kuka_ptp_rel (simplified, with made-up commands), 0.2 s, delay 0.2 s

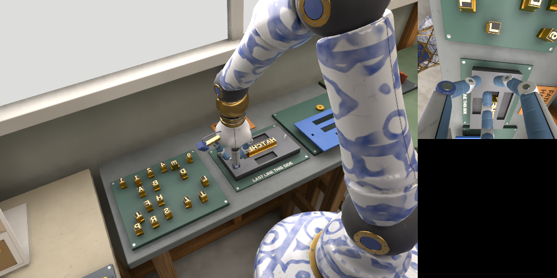R joints -3 18 -18 127 4 33 29, 412 -100 55, 3 -7 -100, 68 -73 7, 26, tips 0 -21 147, 18 10 146, -18 10 147. Torso joints 528. Base. Camera 89 346 665, 49 -53 -69, -78 -63 -6

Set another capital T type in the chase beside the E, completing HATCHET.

PTP_REL {A1 2.35, A2 -0.50, A3 6.11, A4 0.48, A5 -1.55, A6 -0.26, A7 -17.98}
